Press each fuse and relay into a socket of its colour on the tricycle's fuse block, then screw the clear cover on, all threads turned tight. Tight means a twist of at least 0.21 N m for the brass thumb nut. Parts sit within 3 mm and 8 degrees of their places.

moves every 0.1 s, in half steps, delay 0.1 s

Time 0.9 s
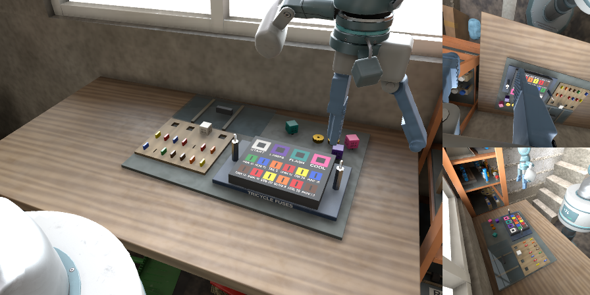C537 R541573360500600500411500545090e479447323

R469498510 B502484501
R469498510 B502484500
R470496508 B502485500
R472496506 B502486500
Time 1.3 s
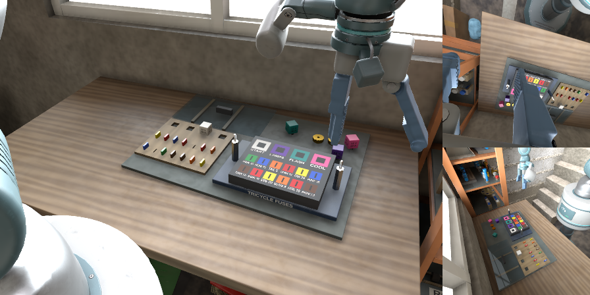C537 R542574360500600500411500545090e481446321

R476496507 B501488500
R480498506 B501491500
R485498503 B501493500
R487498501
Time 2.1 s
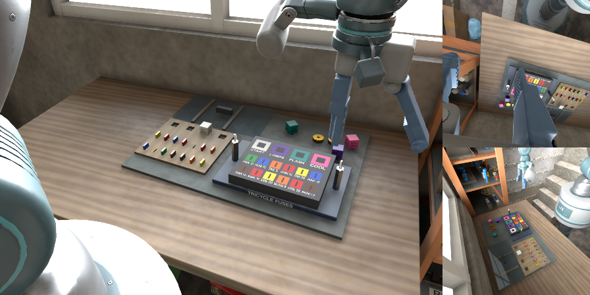C537 R542573360500600500410500545090e483445319

hold
R496496499
Re496508497
Re491514494
Re489520494
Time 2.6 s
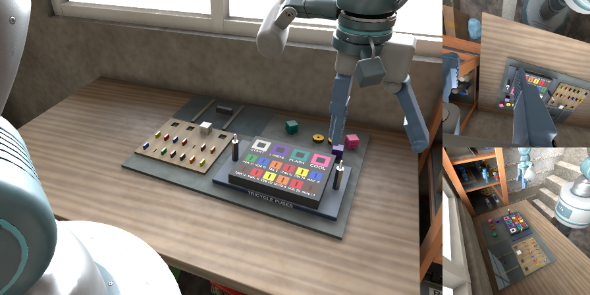C537 R541574360500600500410500545090e482447318

Re488522491
R498496500e486526491
Re482532488
Re480534488
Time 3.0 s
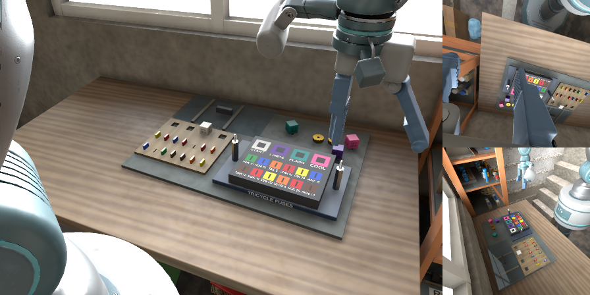C537 R542573360500600500410500545090e479451316

Re482536488
Re482536488
Re484538489
Re484538490
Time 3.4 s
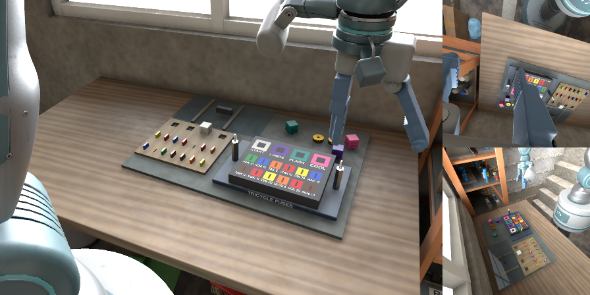C537 R542573360500600500410500545090e475459313

Re486538491
Re488536491
R498498500e489532494
Re493528494
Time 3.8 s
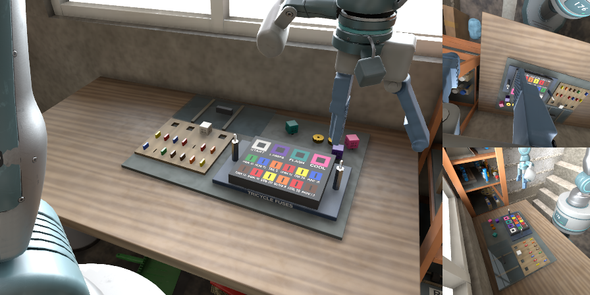C537 R541573360500600500410500545090e472466311

R498500500e495522497
Re496518497
hold
hold
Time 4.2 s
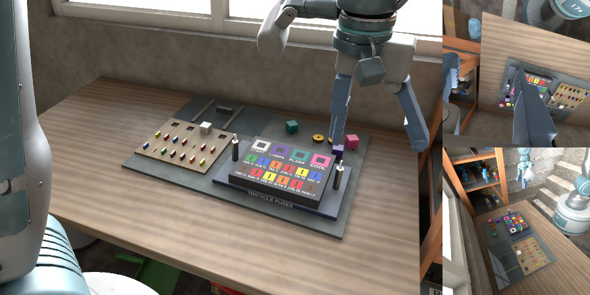C537 R541573360500600500410500545090e470470310

hold
hold
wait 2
R503492517500498500472
R510484539
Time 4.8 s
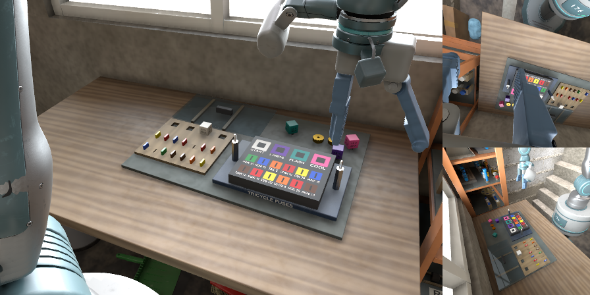C537 R542573360500600500410500544090e471470311

R522484570500496500500
R528488590500496500465
R533494609
R535496616500496498500
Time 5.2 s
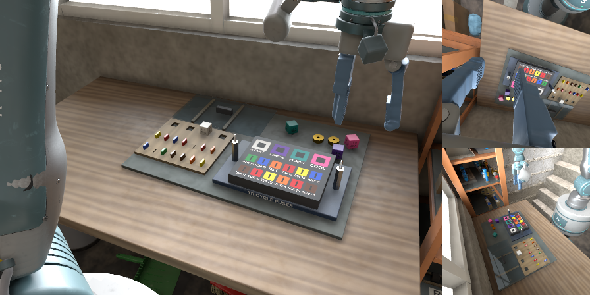C537 R546571375500600500409500542036e479474321

R536500620
R536504620502496498500
R535522616
R535544607502496498500
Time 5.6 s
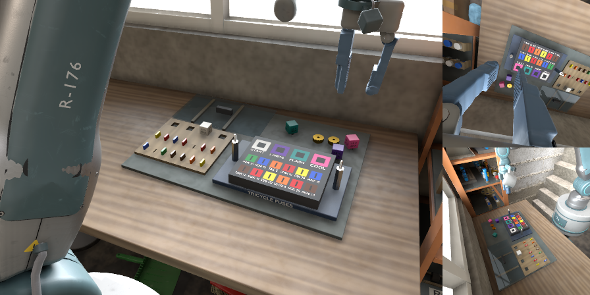C537 R554571400500600499408500540034e490484337

R530572594502496498500
R525592579502496498500
R517606557
R512612539502496498500
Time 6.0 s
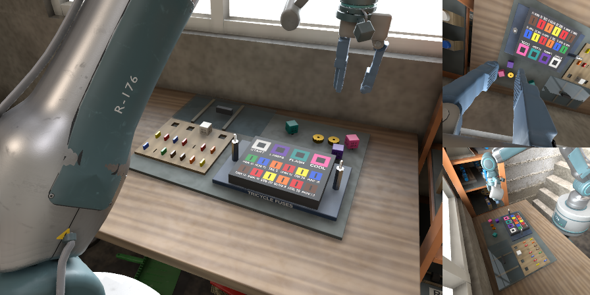C537 R560587419500600499407500538034e499499352

R507610524
R503602515502496498500
R500586508502496498500
R499570504
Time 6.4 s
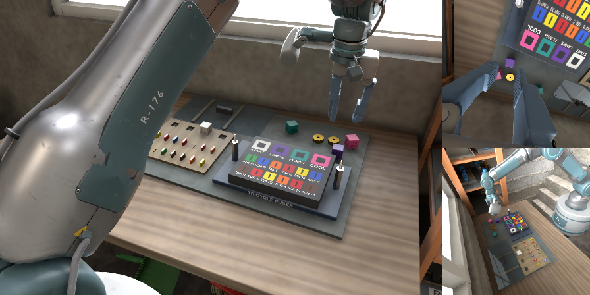C537 R561609424500600500407500535034e504509358

R498552500502498498500
R498538498
R498520498500498500500
R498506500500498500500
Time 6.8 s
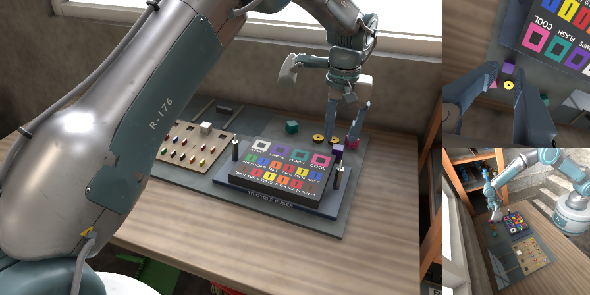C537 R562620424501600501406501534034e505512360

hold
hold
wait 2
R496496497
R495494497
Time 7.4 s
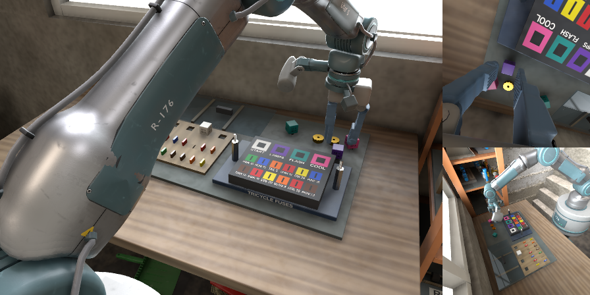C537 R562621425501600501406500533034e505512360

hold
hold
hold
R502504500500502500500
R506512501500504500500
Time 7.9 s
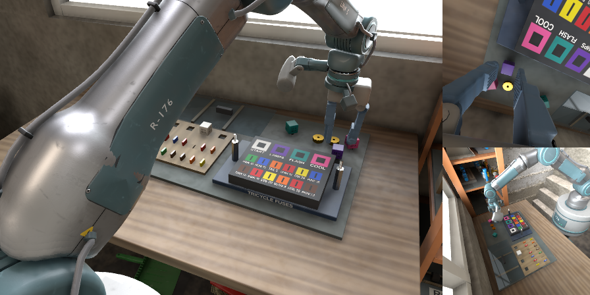C537 R561620424501600501406501534034e505512360

R504526501
R500536500
R498532500
R498522500
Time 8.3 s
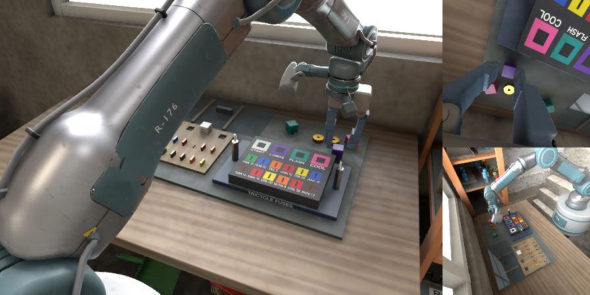C537 R562626425500600501406500535034e507516362

R500510498
R501502496502500500466
hold
hold
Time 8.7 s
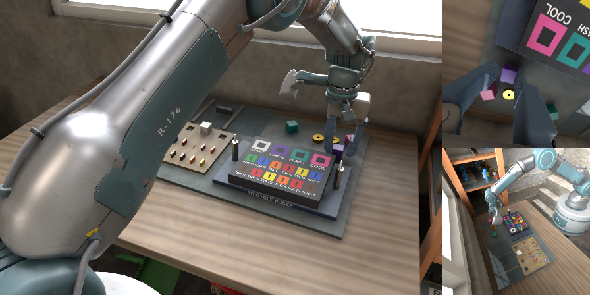C537 R563629424500600501406500535033e508517361

hold
hold
hold
R498494500500502498500
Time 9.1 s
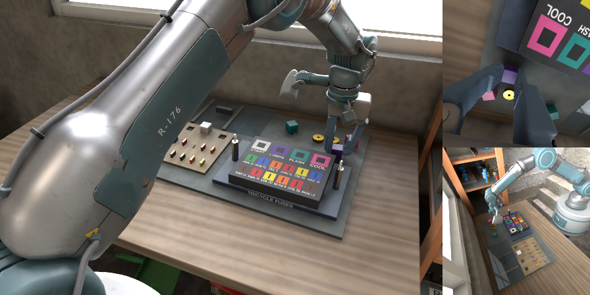C537 R563629424500600501406500535024e508517361

R498480500500512500500
R496462499500526500500
R490448498500546500500
R478444497500560500500
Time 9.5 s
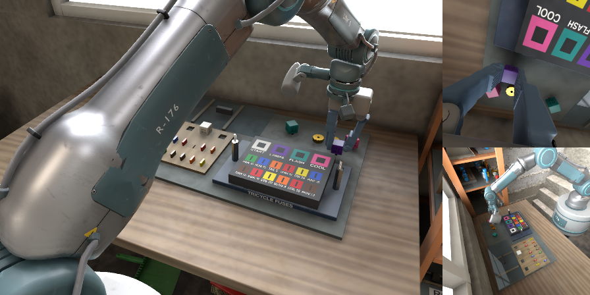C537 R562623424501600501414500551024e506513360

R460446498500566500500
R442452496500566502500
R429466496500568502500
R426482493500568502500
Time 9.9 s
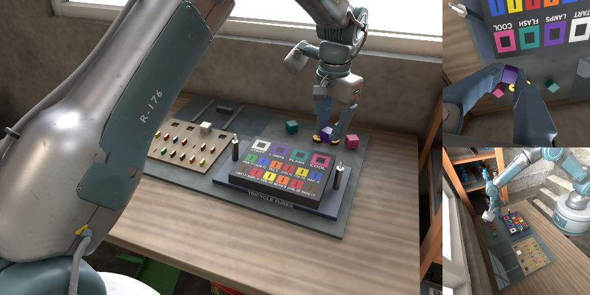C537 R552614424500600501448499585024e499504357

R427494495500568500500
R436498495500568500500
R442500496500568500500
R450502496500568502500
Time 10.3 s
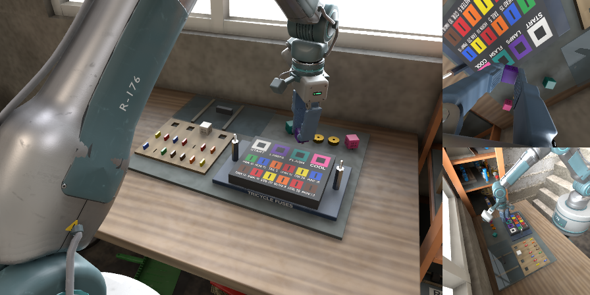C537 R539614422501600501494499600024e492498356

R458506497502568500500
R466510495502566500500
R478514497500552500500
R488514498500534500500
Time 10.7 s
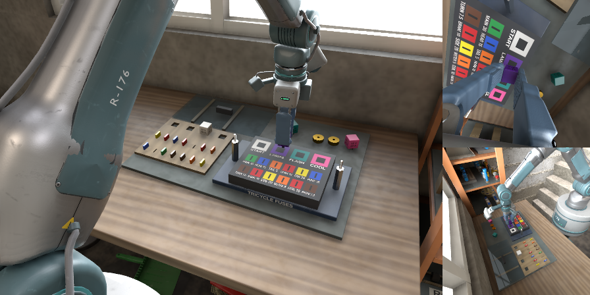C537 R532616422501600502538498593024e489496356

R496512499500516500500
hold
hold
R498496498500500500500
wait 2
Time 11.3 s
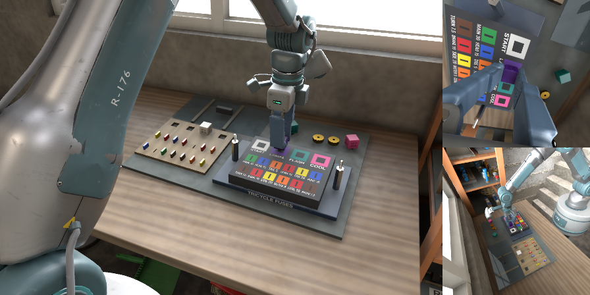C537 R532618422501600502544498590024e489497357

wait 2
R500500500498502498500
R502502500
R500502500498500498500
R500502498
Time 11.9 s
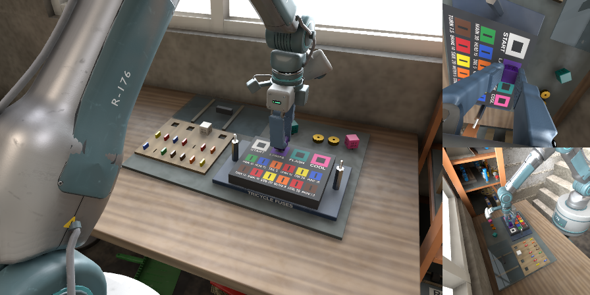C537 R532618422502600501545499589024e489497357

R498504498
R498508498
R498518498
R498534498
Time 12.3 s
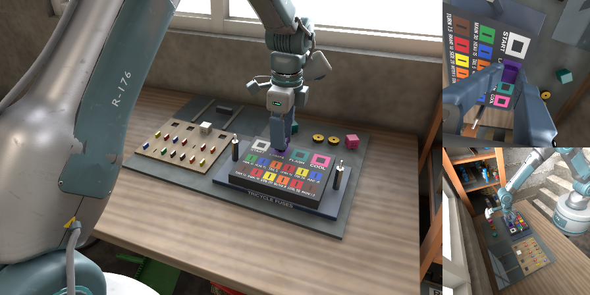C537 R532619422503600501545498589024e489498358

R498548498
R498558498
R498560498
R501556496
